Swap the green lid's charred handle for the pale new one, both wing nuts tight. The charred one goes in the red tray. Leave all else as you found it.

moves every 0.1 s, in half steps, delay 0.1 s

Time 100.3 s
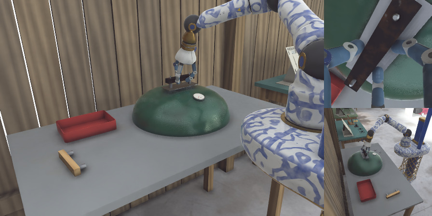C521 R519577538483595527553532421041t500471647i524514647m474515647e602495491

Ri495497500m504498500
Ri495496499m504497500
Ri494496499m505497500
Rt500501499i495496499m505497500
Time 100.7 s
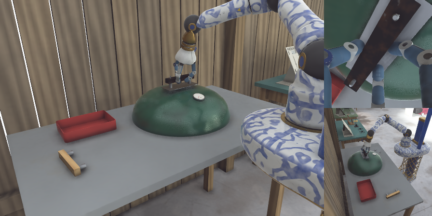C521 R519577538483595527553532421036t500471647i519512647m478513647e602495491

Ri495496499m505497499
Ri495496499m505496499
Ri495496499m505496499
Ri495495500
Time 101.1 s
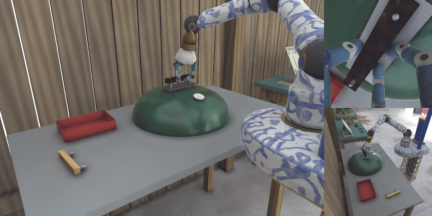C521 R519577537483595527553532421031t500470647i516511647m482511647e602495491

Ri495495499m505496499
Ri494495499
Rt500502499i494494498m505496499
Ri494494498
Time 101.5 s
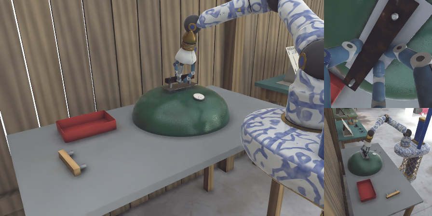C521 R519577537483595527553531421027t500469647i513510648m485510647e602495491

Ri494493498m505495499
Rt500502499i494493498m505495499
Ri494493498m505495499
Rt500501500i493493498m506494499
Rm506494499
Rm507494499
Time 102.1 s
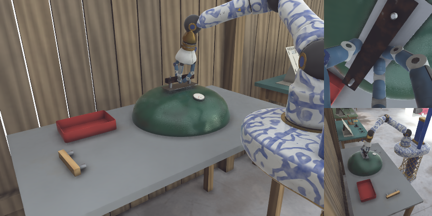C521 R519577537484595527553531421023t500468647i509509649m489509648e602495491

R498500504t500503499i495493497m504495497
Rt500507498i491490494m508492494
Rt500512496i486488490m513489490
Rt500514495i483486488m515488489
hold
Rm513488491
hold
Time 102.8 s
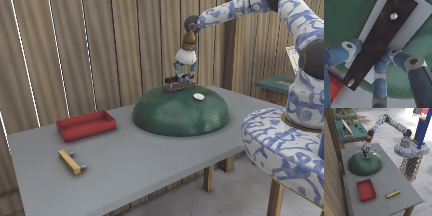C521 R519577537484595527553531421018t500469647i506508648m494508647e602495491

hold
R496482503
R497466501
R499458502
R499458502
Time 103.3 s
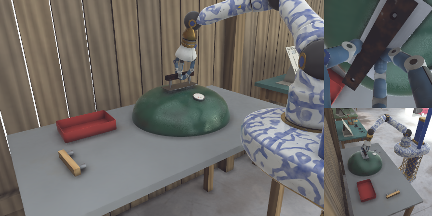C521 R519572537484595527553531421017t500469647i505508648m494508647e603494490

R497456501
R497454501
R499442497
R505432489e512476484
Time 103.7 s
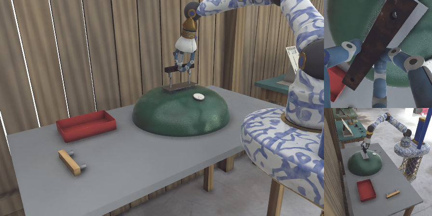C521 R519563537483595527553531421017t500469647i505507648m494507646e603490488

R524444465
R542464441
R548478434
R542488441
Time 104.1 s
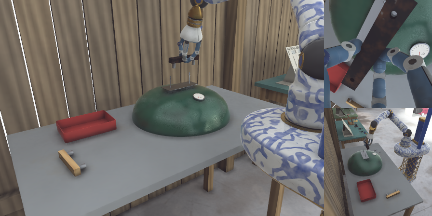C521 R524553530483595527553532421016t500469647i505506647m494506646e609482482

R530494457
R521496470
R510496485
R503498495
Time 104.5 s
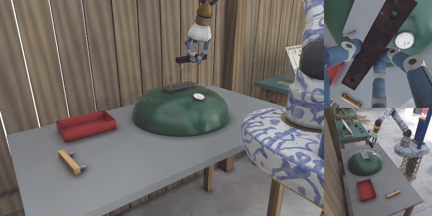C521 R531551520483595528553532421016t500469647i505506647m494506646e617476475

hold
R500500500
hold
B500503500
B500508500
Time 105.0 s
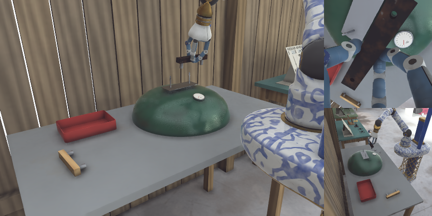C521 R531551519483595527553532421016t500469647i505506647m494506646e617476475

B500515500
B500521500
B500527500
B499533500
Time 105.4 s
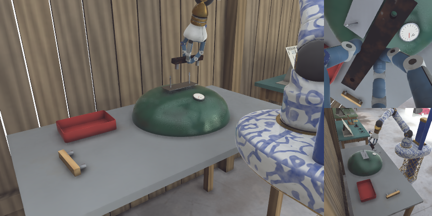C521 R525551515483595527553532421016t500469647i505506647m494506646e612476472

B499538499
B500542499
B500546500
B499550500
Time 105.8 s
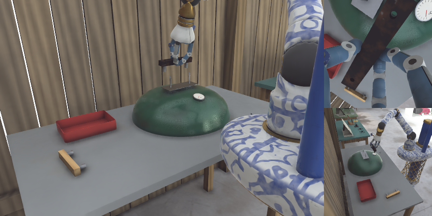C521 R511551505483595527552532421016t500469647i505506647m494506646e599476463

B499552500
B500554499
B500555499
B499555500
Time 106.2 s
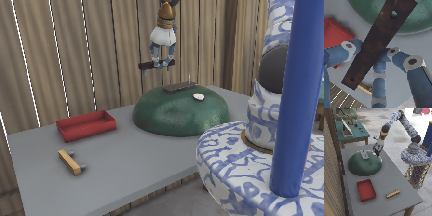C521 R492551492483595527552532421016t500469647i505506647m494506646e581476450

B499555500
B499554499
B499552500
B500550500
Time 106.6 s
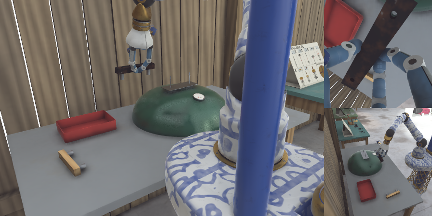C521 R473551479483595527552532421016t500469647i505506647m494506646e561476436

B500546499
B499543499
B499538500
B500533500
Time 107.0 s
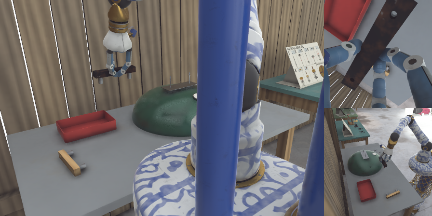C521 R459551469483595527552532421016t500469647i505506647m494506646e544476424

B500528500
B500522500
B500515500
B500509500
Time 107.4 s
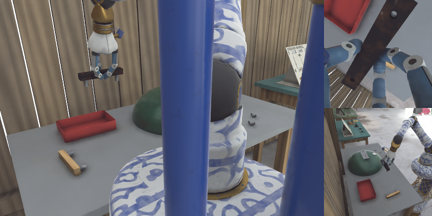C521 R447551461483595527552532421016t500469647i505506647m494506646e534476417

hold
hold
hold
hold
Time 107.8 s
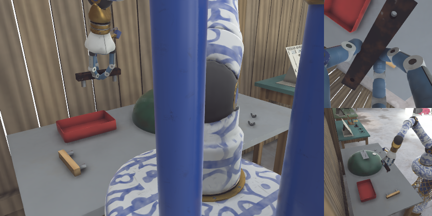C521 R446551460483595527552532421016t500469647i505506647m494506646e532476416

hold
hold
R488506521
R470516543
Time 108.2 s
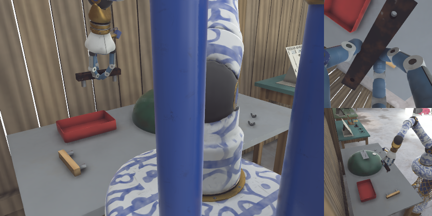C521 R446551461483595527552532421016t500469647i505506647m494506646e532476416

R454526567500502500500
R445532580
R440534591502502501500
R439534593
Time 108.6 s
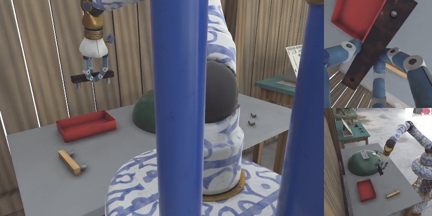C521 R438556473484595526552531420016t500469647i505506647m494506646e522484425

R437536592
R442542587504502502500
R450552576
R458562564504502502500
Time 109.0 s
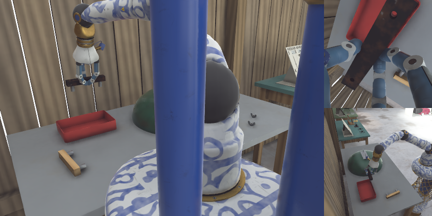C521 R423566495484595526551530419016t500469647i505506647m494506646e503500433

R467572549
R477580533
R488578521
R495570511502502501500
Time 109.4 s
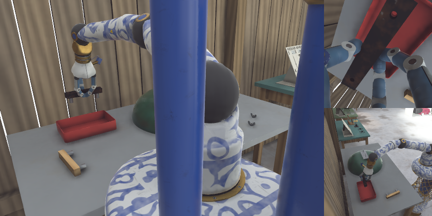C521 R417583504484595526550531419016t500469647i505506647m494506646e490515435

R498554504502502501500
R499538502
R502518501
R500504500
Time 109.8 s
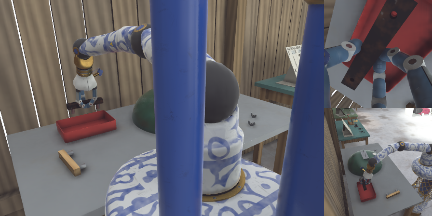C521 R416593505484595527550531419016t500469647i505506647m494506646e488522436

hold
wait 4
R499498497
hold
hold
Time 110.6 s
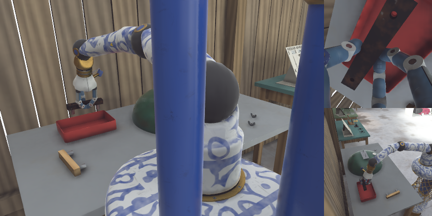C521 R416593505484595528550532419016t500469647i505506647m494506646e488522436

hold
R498520495494500495500
R496544489489500490500
R495558488489500490500
R498560490491500491500
